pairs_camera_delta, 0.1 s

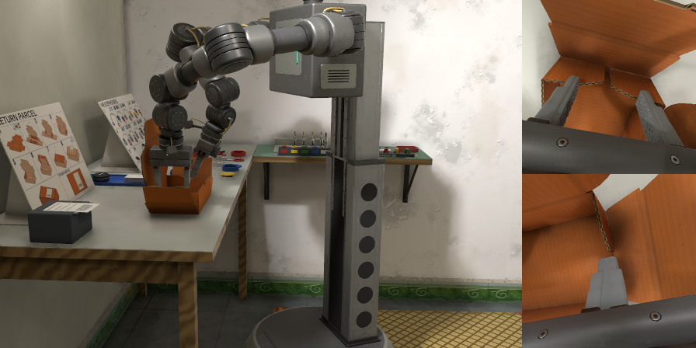R -216 -2 1786, -43 89 15, 4 -15 99, 0. L -248 42 1576, -1 95 32, -100 -3 4, 68. Base. Camera 459, 0 -98 -22

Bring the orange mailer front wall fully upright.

R: position x=+0 y=+3 z=-1 rotation rx=+0.1 ry=+0.1 rz=-0.6 grip=+1 | L: position x=+0 y=+12 z=+2 rotation rx=+0.0 ry=+0.2 rz=-0.5 grip=+1 | base forward=+0 left=+0 turn_left=+0.0
